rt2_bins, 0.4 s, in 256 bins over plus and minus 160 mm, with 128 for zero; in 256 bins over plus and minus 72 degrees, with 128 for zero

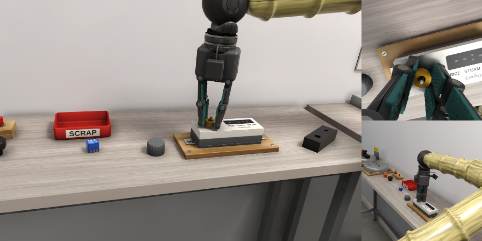R 645 16 924, 1 -1 -100, -66 -75 0, 21. Camera 126 376 1183, 80 -44 -40, -45 -89 7

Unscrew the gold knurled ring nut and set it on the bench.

0 128 128 127 128 128 210 255
